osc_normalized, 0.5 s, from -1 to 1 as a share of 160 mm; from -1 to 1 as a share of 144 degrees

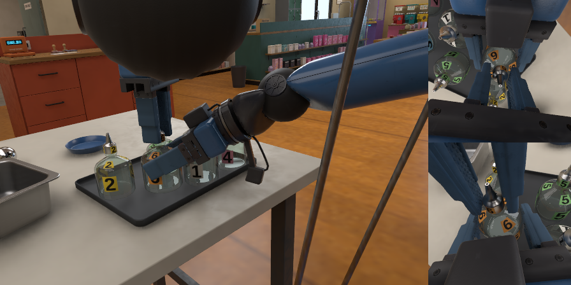R 395 188 74, 45 75 -48, 86 -52 0, 64. L 397 190 124, 0 0 -100, -79 61 1, 28. Base. Camera -109 255 282, 90 -28 -34, -32 -95 -5

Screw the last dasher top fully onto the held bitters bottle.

[0.000, 0.000, 0.000, 0.000, 0.000, 0.000, -0.15, -0.004, 0.000, -0.005, 0.001, -0.001, 0.442, 0.41, 0.000, 0.000, 0.000]
